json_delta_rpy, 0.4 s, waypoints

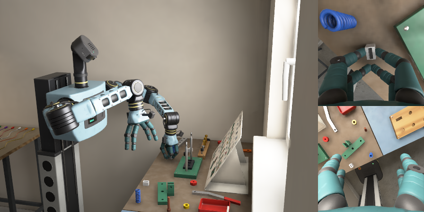R 441 -199 1061, 16 -6 -98, -34 -94 0, 112, tips 19 -66 131, 19 66 131, -19 66 131, -19 -66 131. L 396 268 805, -9 5 -99, 85 -52 -11, 13, tips 19 14 130, 19 -15 131, -19 -5 127, -19 6 127. Base. Camera 987 -1453 1581, -34 90 -26, 94 34 -2

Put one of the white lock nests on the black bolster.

{"right": {"position": {"x": -0.2, "y": -0.1, "z": 0.0}, "thumb": {"thumb_x": 0.0, "thumb_y": 0.2, "thumb_z": 0.1}, "index": {"index_x": 0.0, "index_y": -0.2, "index_z": 0.1}, "middle": {"middle_x": 0.0, "middle_y": -0.2, "middle_z": 0.1}, "ring": {"ring_x": 0.0, "ring_y": 0.4, "ring_z": 0.1}}, "left": {"position": {"x": 61.3, "y": -46.6, "z": 53.4}, "rotation": {"roll": -1.7, "pitch": 1.9, "yaw": 16.0}, "grip": 0.00, "thumb": {"thumb_x": 0.0, "thumb_y": -12.7, "thumb_z": -5.3}, "index": {"index_x": 0.0, "index_y": 22.0, "index_z": -10.0}, "middle": {"middle_x": 0.0, "middle_y": 9.5, "middle_z": -5.0}, "ring": {"ring_x": 0.0, "ring_y": -10.8, "ring_z": -5.4}}}
